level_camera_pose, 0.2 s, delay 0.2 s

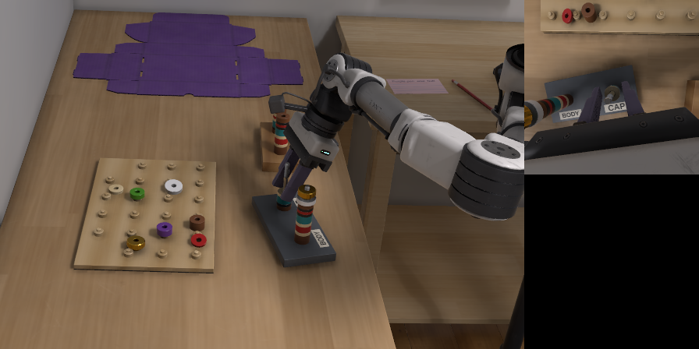R 88 806 1271, -40 91 -12, -30 0 95, 35. Base. Camera 866, 3 52 85, 100 -6 0
R522702568460591488470500595035 B500500500

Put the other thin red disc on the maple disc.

R522687568460591487470500595035
